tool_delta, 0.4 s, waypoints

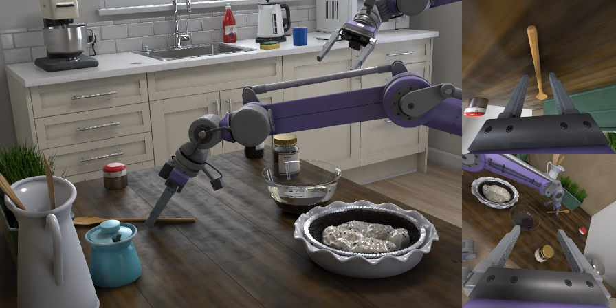R 257 220 1472, -58 52 -63, -81 -32 49, 80. L -201 511 1223, -57 82 4, -8 0 -100, 44. Camera 527, -1 29 96, 100 5 0

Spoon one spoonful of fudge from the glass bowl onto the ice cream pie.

R500500500 L500500500500500500460
